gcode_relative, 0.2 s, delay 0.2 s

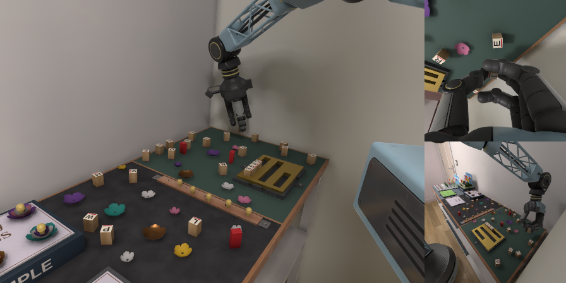R 900 339 79, 12 -29 -95, 99 14 8, 16, tips 0 -26 177, 30 -13 156, 0 14 179, -30 -22 139. Base. Camera -102 374 394, 93 6 -37, 9 -99 6

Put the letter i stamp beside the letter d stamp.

G91 G1 X-24.9 Y11.3 Z3.9 A-0.3 B0.4 C18.3 S1.0
